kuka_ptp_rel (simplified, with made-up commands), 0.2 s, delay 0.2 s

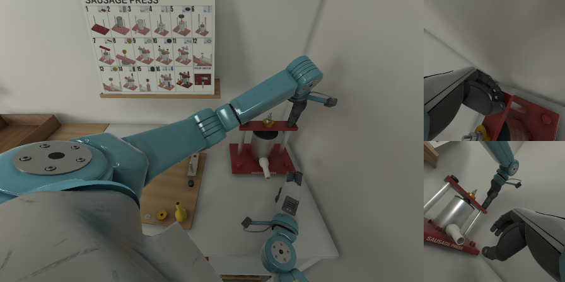R joints 26 -1 -66 83 -74 -47 98, 497 129 84, 77 34 -54, 55 6 83, 40, tips 15 19 124, 21 74 125, 4 74 125. L joints 69 19 -37 71 22 -90 40, 662 235 196, 0 0 -100, -96 -29 0, 23, tips 16 -28 125, 25 -65 126, 7 -66 126. Torso joints 351. Base. Head 47 42. Camera 110 61 554, 50 54 -67, 74 -68 0

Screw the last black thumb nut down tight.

R: GRIP(40.2)
L: PTP_REL {A1 2.97, A2 0.06, A3 1.95, A4 -9.94, A5 15.19, A6 2.38, A7 -28.29}
L: GRIP(7.0)
L: SET_thumb({thumb_x 0.2, thumb_y -5.0, thumb_z -1.9})
L: SET_index({index_x -0.9, index_y 2.9, index_z -0.7})
L: SET_middle({middle_x 0.0, middle_y 2.8, middle_z -1.6})
